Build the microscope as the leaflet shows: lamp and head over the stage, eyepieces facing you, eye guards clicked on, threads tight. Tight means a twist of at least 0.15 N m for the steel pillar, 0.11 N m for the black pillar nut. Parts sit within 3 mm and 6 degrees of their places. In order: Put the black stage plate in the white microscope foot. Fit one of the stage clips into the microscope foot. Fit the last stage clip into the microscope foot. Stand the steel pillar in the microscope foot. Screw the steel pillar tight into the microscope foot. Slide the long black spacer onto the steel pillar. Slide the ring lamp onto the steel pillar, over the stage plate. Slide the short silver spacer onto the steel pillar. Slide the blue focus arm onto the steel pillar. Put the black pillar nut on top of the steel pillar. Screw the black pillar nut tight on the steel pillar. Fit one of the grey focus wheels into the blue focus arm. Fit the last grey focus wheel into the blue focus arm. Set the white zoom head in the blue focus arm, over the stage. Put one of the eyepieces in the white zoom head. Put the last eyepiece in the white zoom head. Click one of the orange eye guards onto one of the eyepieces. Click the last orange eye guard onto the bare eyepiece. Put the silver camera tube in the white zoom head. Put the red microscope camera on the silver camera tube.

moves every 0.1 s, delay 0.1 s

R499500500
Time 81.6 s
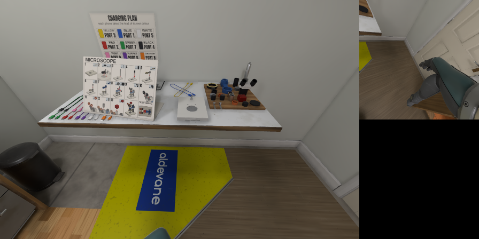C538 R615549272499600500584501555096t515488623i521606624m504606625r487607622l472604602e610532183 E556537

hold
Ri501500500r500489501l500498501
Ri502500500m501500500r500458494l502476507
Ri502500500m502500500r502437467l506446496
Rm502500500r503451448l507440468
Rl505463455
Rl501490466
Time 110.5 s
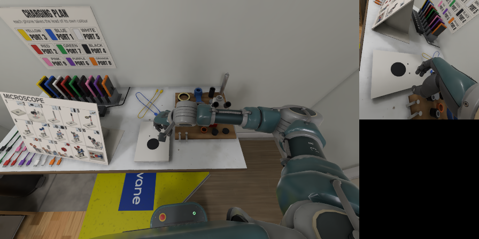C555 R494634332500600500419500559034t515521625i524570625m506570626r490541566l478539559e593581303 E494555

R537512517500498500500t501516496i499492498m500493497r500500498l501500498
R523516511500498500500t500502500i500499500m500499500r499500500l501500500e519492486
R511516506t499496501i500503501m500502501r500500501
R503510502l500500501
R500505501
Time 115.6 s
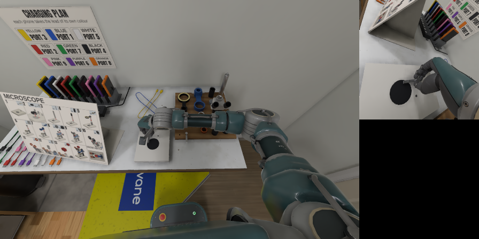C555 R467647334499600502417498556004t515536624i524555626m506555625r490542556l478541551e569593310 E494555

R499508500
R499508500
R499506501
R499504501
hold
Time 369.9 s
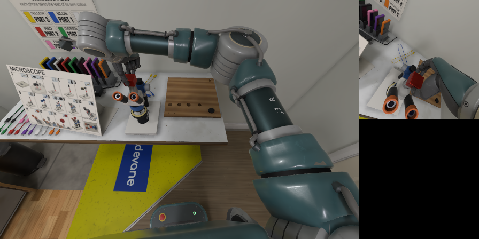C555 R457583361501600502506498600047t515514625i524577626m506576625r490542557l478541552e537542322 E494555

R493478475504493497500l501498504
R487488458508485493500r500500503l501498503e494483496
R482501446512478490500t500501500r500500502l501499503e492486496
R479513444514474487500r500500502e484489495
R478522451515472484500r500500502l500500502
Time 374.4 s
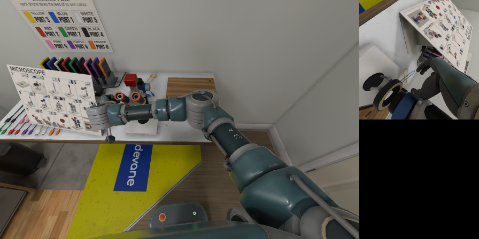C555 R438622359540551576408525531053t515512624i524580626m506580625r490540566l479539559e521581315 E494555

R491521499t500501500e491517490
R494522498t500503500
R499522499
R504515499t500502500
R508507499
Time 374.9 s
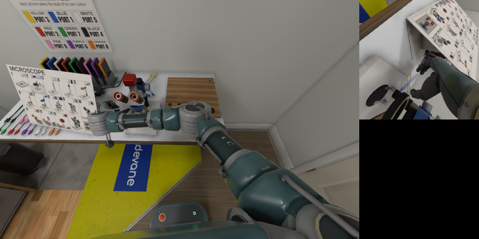C555 R435632359540551576408525531052t515512624i524580626m506580625r490540566l479539559e518587311 E494555

R508503498t500501500
R506502499
hold
hold
hold
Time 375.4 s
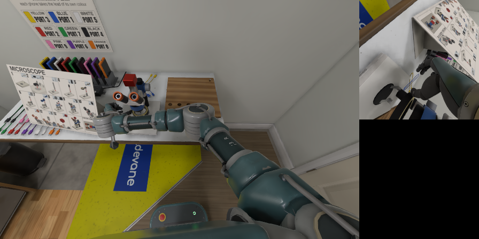C555 R438634358540551576408525531050t515514624i524580626m506580625r490540566l479539559e521589311 E494555

hold
R496496493t500493501i500505500m500506500
R493491485t500485500i500511500m500511500
R492487477502497502500t500484500i500514500m500514500
R498484472505494503500t500490500m500510500e510510498
R514484469511487506500t500497500e536521500
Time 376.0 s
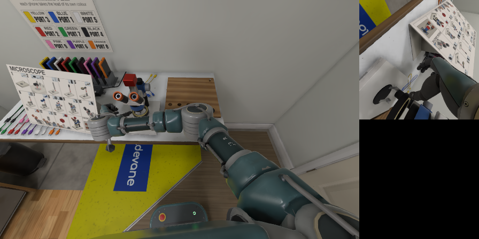C555 R435629351536550579407522529078t515499625i524593626m507592625r490540566l479539559e522590311 E494555

R531484469517481509500e562523502
R543486474522478509500e576514503
R545488479525478508500e577503500
R540493488524481507500e568498496
R533496496521485505500e554495494
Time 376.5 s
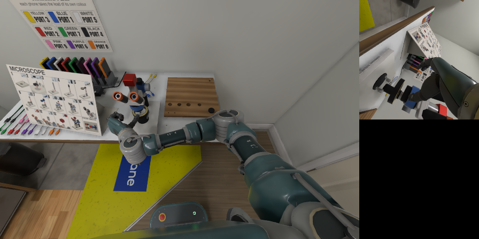C555 R449621339502525597400504501082t515499625i524595626m507595625r490540566l479539559e551596311 E494555

R521499504515490503500
R510500509509494501500
R503501507
R501501503502500500500
hold
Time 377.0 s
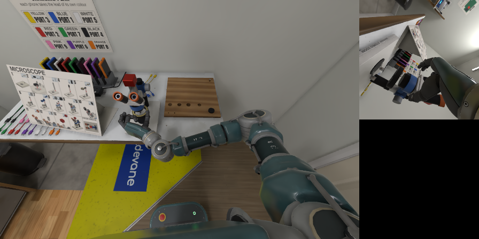C555 R459618341485501599401500485082t515499625i524595626m507595625r490540566l479539559e568594309 E494555

R499501499500500500500
R499501500t500501500i500499500m500498500
R498501507t500502500i499500500
R497501516t501517501i499493501m500491500r500501498l500501499
R496501521t500502500i500497500m500498500r500501500l500501500
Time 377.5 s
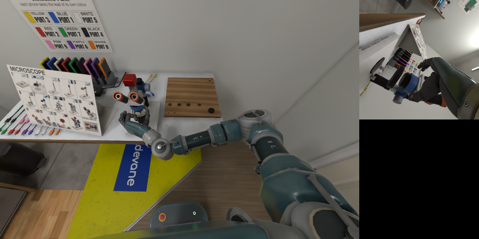C555 R458618344485501599401500485078t515501625i523594626m507593625r490540566l479539559e568594310 E494555

R495500521t500513500i500494500m500493499r500500499
R496500518t499494499i501501499m500503500r500500501e497493505
R497500513i500502499e498493505
R499501507t500491499
Rt500496500
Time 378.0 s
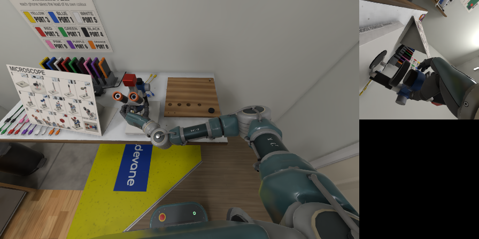C555 R457618353485501599401500485073t515503625i524591625m507592625r490540566l478539559e566591312 E494555

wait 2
Rt500501500i500497500m500498500
R499500499t500503500i500494501m500495500
Ri500494501
Rt500503500i500495500m500495500
Rt500503500m500495500
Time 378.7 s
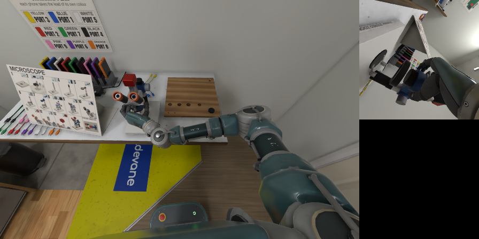C555 R457618353485501599401500485068t515504625i523586626m507587625r490541566l478540559e566591312 E494555

Rt500503500i500502500m500495500
Rt500503500m500495500
Rt500503500i500502500m500500499
Rt500499500i500502500m500501500
Rt500503500i500499500m500497500
Rt501509500i500496500m500493499r500500497l501500498
Rt501514499i500493499m500491498
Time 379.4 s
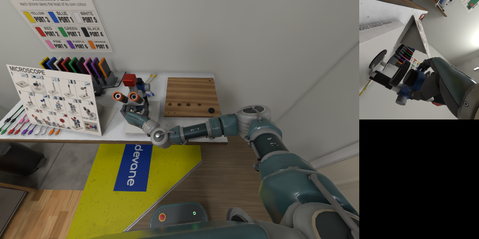C555 R457618353485501599401500485063t515507625i523587626m507584626r490541566l478540559e566591312 E494555

Rr500500497l501500497
Rt501514499i500494500m499489499r500500497
Rl500500498
Rr500500497l500500498
Rm500489498l500501498
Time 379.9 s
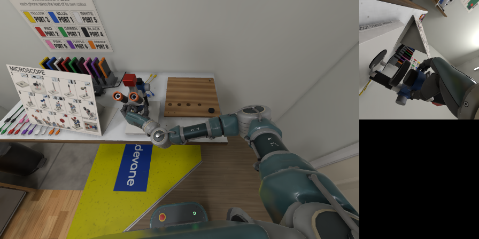C555 R457618353485501599401500485059t515509625i524583626m506583626r490540560l479540555e566591312 E494555

Rt500515499r500501497l500501498
R500500499
R500499499r499501498l500501498
R501499499500499500500
R502499499500498500500
R503499499500497500500r500501499l500501499
R503500499500497500500
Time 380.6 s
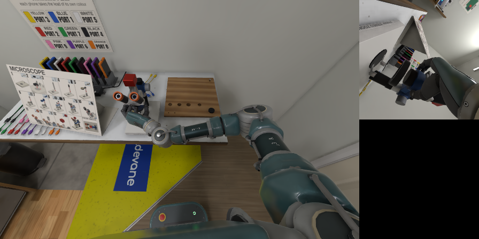C555 R457618353483501598402500483059t515509625i524583626m507583626r490541557l478542552e568590312 E494555

R502501499
R500502499
hold
hold
Rt500512499i499496499m500492498r500501500
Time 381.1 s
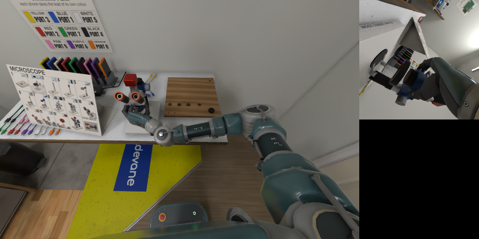C555 R458618353481501598402500481060t515509625i524584625m507584626r490543556l478542551e569590311 E494555

Rt500504500i500498500m500497500
Rt500499500i500501500m500501500r500499500
Rt500499500m500501500r500499500
Rt500498500i500501500m500501500
Rt500497500i500502500m500501500
Rt500495500i500505500m500505500r500500501l500500501
Rt500495500i500507500m500508499r500500503l501498503
Ri500505500r500499504l501498505
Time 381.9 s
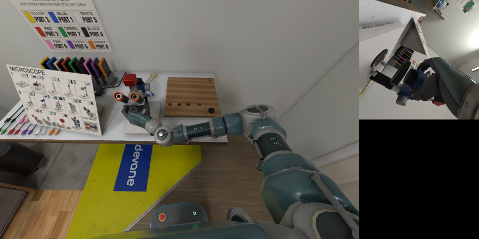C555 R458618353481501598402500481070t515504625i524589626m507589626r490542557l478542552e569590311 E494555

Rt500498500i500502500m500502500r500499507l500499503
Rr500499505l501498503
Rr500499504l501498503
R500500498r500500502
Rr500500502l500500502
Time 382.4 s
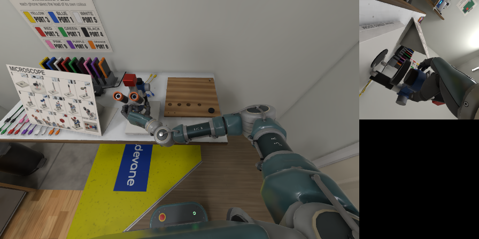C555 R458618353481501598402500481076t515501625i524593626m507593626r490540565l479538558e569590311 E494555

R500501498
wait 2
Rl500500501
hold
R500501498
R501500490
R503500480
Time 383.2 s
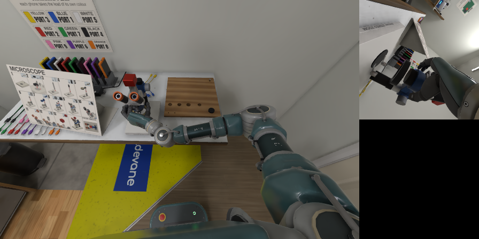C555 R458618352481501598402500481076t515501625i524593626m507593626r490540566l479539560e569590311 E494555

R507501470e507504495
R511501464e510505493
R513501459e511508491
R514501458e511510490
R511500465e508509492
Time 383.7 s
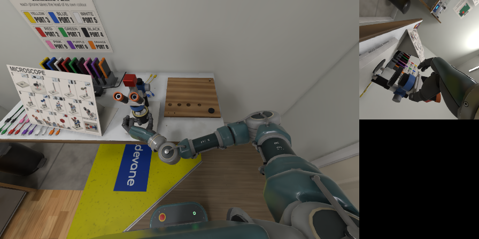C555 R464618332480501598402500480076t515501625i524593626m507593626r490540566l479539560e574595307 E494555

R507500477e505506494
R503501488e502503497
hold
hold
hold
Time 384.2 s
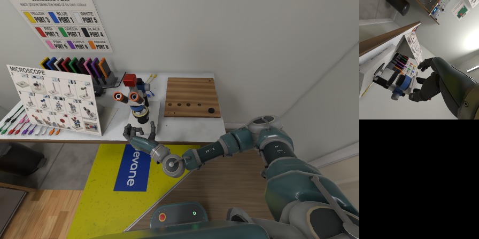C555 R466618326481501598402500481076t515501625i524593626m507593626r490540566l479539560e576596305 E494555

hold
hold
hold
R499501499
hold
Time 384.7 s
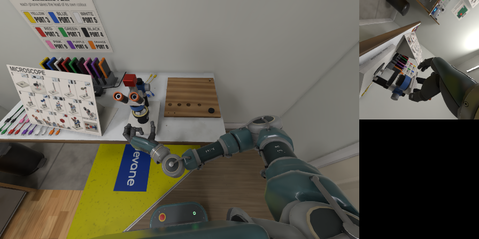C555 R466618326481501598402500481076t515501625i524593626m507593626r490540566l479539560e576597305 E494555

hold
hold
hold
hold
hold
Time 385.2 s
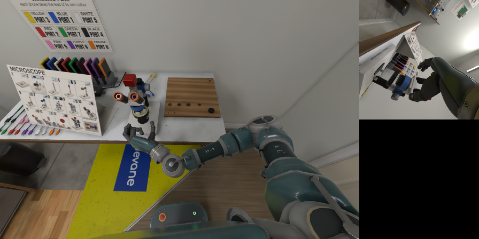C555 R466618326481501598402500481076t515501625i524593626m507593626r490540566l479539560e576597305 E494555

done
